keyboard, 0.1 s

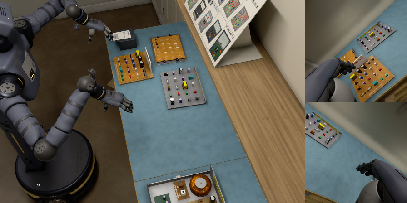R -229 1229 989, 0 100 0, 100 0 10, 96, tips 15 -12 123, 21 106 124, 4 106 125, -13 107 122, -28 104 102. L -351 1210 1452, 0 100 0, -100 0 -10, 96, tips 15 12 123, 21 -106 124, 4 -106 125, -13 -107 122, -28 -104 102. Base. Camera 1486, -4 77 64, 100 6 0

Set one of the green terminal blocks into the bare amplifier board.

L> s1 B 12 0 -1.8
